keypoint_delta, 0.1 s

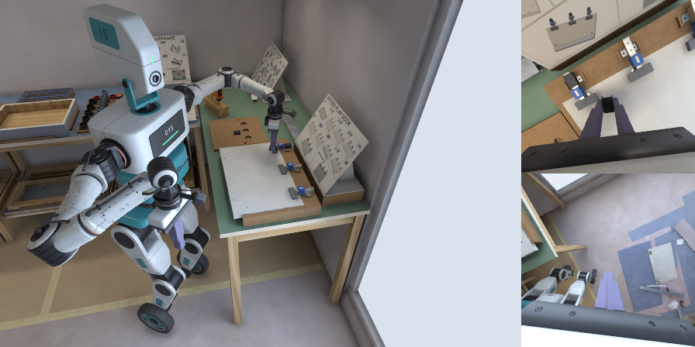R -223 748 587, 0 100 0, -36 0 -93, 0. L 70 925 1316, -1 100 0, -14 0 -99, 24. Base. Camera 1028, 1 64 77, 100 -1 0

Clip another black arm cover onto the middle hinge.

L541499467507500526495500479 B500500500
